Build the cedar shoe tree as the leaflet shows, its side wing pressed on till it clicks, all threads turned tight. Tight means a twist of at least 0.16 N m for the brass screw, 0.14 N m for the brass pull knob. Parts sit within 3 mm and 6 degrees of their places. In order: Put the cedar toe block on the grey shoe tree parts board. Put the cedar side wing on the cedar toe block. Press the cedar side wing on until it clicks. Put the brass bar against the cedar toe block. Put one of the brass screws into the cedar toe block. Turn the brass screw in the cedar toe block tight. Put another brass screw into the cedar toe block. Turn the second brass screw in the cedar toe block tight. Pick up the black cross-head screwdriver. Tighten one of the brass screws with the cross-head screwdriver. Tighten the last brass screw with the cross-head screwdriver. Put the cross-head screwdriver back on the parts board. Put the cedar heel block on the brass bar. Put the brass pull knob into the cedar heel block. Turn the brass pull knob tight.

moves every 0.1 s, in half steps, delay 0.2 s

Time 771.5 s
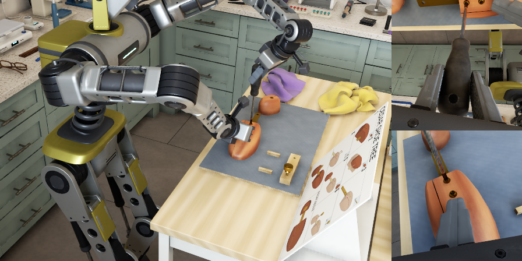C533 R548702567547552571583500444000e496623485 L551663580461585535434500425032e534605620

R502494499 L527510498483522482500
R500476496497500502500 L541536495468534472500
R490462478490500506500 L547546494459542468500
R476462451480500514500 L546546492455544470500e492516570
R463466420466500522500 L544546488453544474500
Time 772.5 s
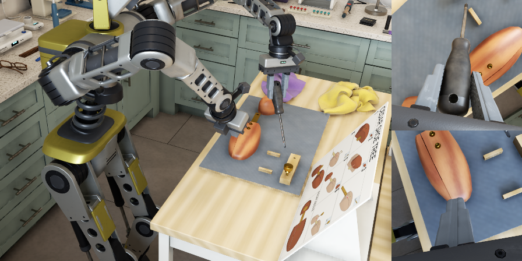C533 R534689538528587541583500444000e480593478 L571680575504597477402500482032e530617648

R446470386455500533500e464492461 L533540490447542501500
R455472402460500527500e474504462 L532540491446542503500
R467482427470500520500e486510471 L529540490447542508500
R479488452479500512500e492510479 L524540493450542510500
R490494475490500506500e498508489 L520548495461534509500
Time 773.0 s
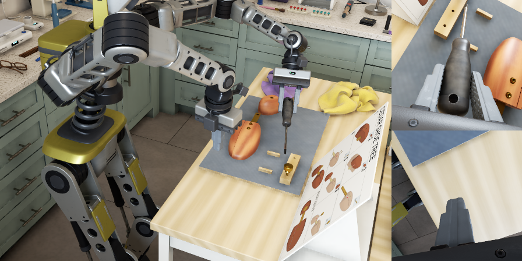C533 R520682510503600505583500444000e470591469 L580691573484574435403498523032e531636650

L516562495474522508500
L508570498487510505500
L503572501
L501556502
L500538500
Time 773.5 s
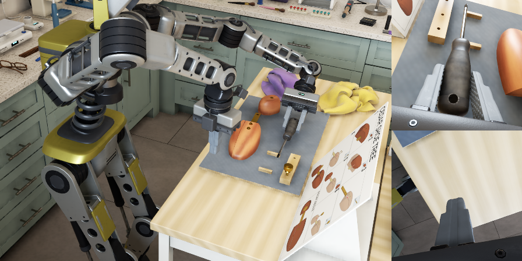C533 R519681507500600500583500444000e469592467 L583706572466557425408499540032e536651635

L500520500
hold
hold
L501500502500500500521
hold
hold
